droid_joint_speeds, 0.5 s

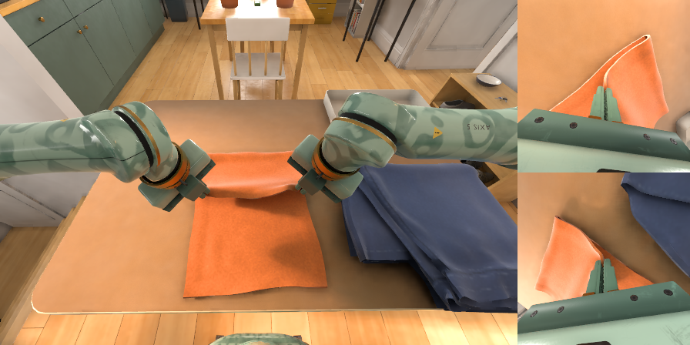R joints 98 39 -85 131 -142 103 100, 454 -94 42, 25 15 -96, -61 -74 -28, 3. L joints 94 43 -81 136 102 -108 -8, 442 119 43, 28 -14 -95, 68 -66 30, 2. Torso joints 182. Base. Head 0 53. Camera 215 0 405, 61 0 -80, 0 -100 0

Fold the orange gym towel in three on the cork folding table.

[-0.02, 0.00, -0.02, 0.00, -0.03, -0.01, 0.01, 0.95, -0.04, 0.01, -0.01, 0.01, -0.05, 0.01, -0.01, 1.00, 0.000, 0.000, 0.000, 0.000, 0.00, 0.00]
